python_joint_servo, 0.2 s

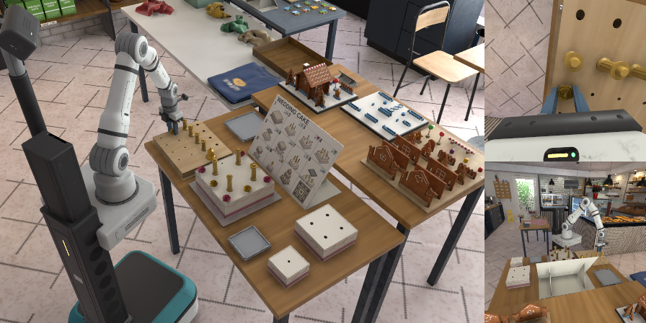R joints -14 34 117 -1 29 22, 518 113 47, 1 0 -100, -14 -99 0, 29. Torso joints 495. Base. Camera -712 -1073 1330, 63 41 -66, 55 -84 1
arm.servo_j([-0.246, 0.587, 2.035, -0.012, 0.511, 0.392])
arm.gripper.move(0.029)
torso.move(0.495)
base.move(0.000, 0.000, 0.000)

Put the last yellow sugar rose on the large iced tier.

arm.servo_j([-0.246, 0.539, 2.030, -0.011, 0.563, 0.391])
arm.gripper.move(0.022)
